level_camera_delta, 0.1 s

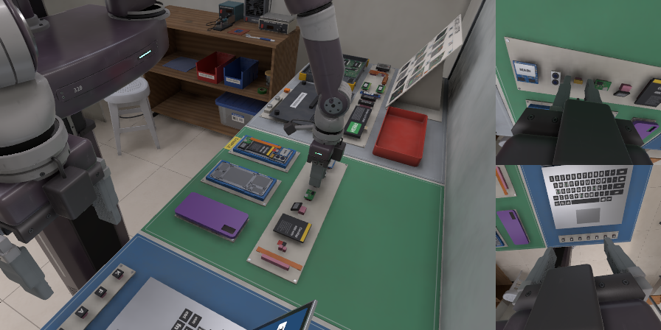R -186 296 214, 0 100 0, -37 0 -93, 94. L 192 528 603, 0 100 0, -46 0 -89, 29. Base. Camera 1362, 2 63 78, 100 -2 0

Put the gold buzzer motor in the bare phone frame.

R500500500500500500500 L500506501500500500500 B500500500
